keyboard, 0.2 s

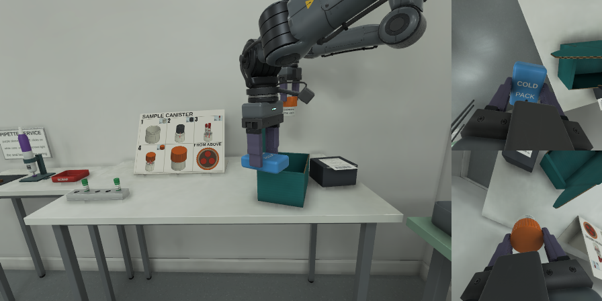R 273 30 938, -1 100 1, -83 0 -55, 62. L 79 142 461, 1 100 0, 65 -1 76, 59. Base. Camera 330, -2 25 97, 100 6 0

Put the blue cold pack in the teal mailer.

R> d1 f5 s6 e3 x6 L> d9 w1 e2 x6
